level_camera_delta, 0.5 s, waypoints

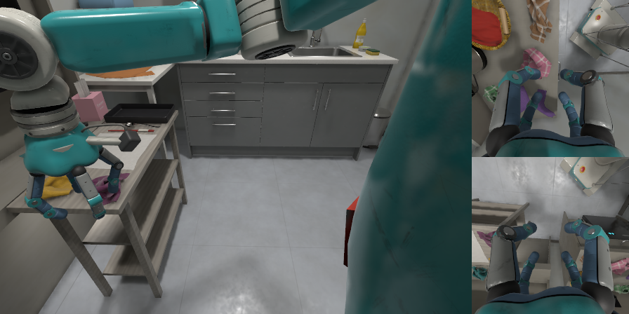R -231 251 251, -5 100 2, -67 -2 -74, 59, tips 0 -36 123, 37 0 123, 0 36 123, -37 0 123. L -501 198 -134, 0 100 -1, 75 0 67, 44, tips 0 29 123, 29 0 123, 0 -29 123, -29 0 123. Base. Head -54 34. Camera 613, 0 57 82, 100 0 0

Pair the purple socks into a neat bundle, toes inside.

R497500498500500500501t500500500i500500500m500500500r500500500 L498501497500500500499t500500500i500500500m500500500r500500500 B584500636 E501500
